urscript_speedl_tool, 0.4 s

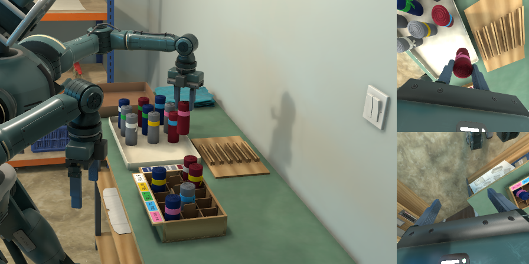R -202 640 1136, 0 100 0, 12 0 99, 110. L -3 732 1897, 1 100 0, 92 -1 -40, 41. Base. Camera 921, 2 40 92, 100 -6 0

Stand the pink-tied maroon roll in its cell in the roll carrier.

speedl(in_tool([0.000, 0.000, 0.000, 0.00, 0.00, 0.00]), a=5) # right
rq_move(0) # right
speedl(in_tool([-0.195, 0.131, -0.071, 0.01, -0.01, 0.00]), a=5) # left
rq_move(180) # left
set_base([0.000, 0.000, 0.000])
